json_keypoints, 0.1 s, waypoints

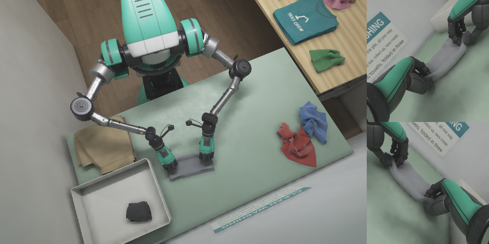R 643 -72 22, 27 9 -96, 92 28 28, 7, tips 17 41 121, 21 62 125, 4 63 124, -13 60 122, -28 62 109. L 650 90 23, 26 -11 -96, -89 36 -28, 6, tips 18 -42 120, 21 -62 124, 4 -64 124, -13 -62 122, -28 -63 109. Base. Camera 791 -33 1206, -28 6 -96, 29 96 -2
{"right": {"points": [611.0, -82.8, 136.9, 630.8, -75.5, 18.1, 655.2, -67.9, 25.6], "thumb": [17.1, 40.6, 120.5], "index": [21.1, 61.9, 124.5], "middle": [3.6, 62.7, 124.4], "ring": [-12.6, 60.5, 122.0], "little": [-28.0, 62.1, 109.1]}, "left": {"points": [619.1, 103.4, 138.4, 638.7, 94.5, 19.6, 661.5, 85.1, 26.9], "thumb": [17.6, -42.1, 120.0], "index": [21.2, -61.9, 124.0], "middle": [3.9, -63.5, 123.8], "ring": [-12.6, -62.0, 122.0], "little": [-27.6, -63.5, 109.5]}, "base": [0.0, 0.0, 0.000]}

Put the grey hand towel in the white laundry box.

{"right": {"points": [613.0, -80.6, 137.0, 636.7, -72.7, 19.2, 654.9, -67.0, 24.9], "thumb": [17.7, 56.7, 114.2], "index": [20.3, 47.7, 119.8], "middle": [4.7, 55.6, 122.1], "ring": [-12.6, 57.6, 122.0], "little": [-27.4, 59.9, 109.1]}, "left": {"points": [620.8, 102.4, 138.7, 644.1, 91.6, 21.0, 661.8, 84.4, 26.9], "thumb": [18.5, -60.0, 112.4], "index": [19.8, -46.8, 119.4], "middle": [4.3, -55.5, 122.0], "ring": [-12.6, -58.2, 121.6], "little": [-27.6, -60.0, 109.5]}, "base": [0.2, 0.6, 0.001]}
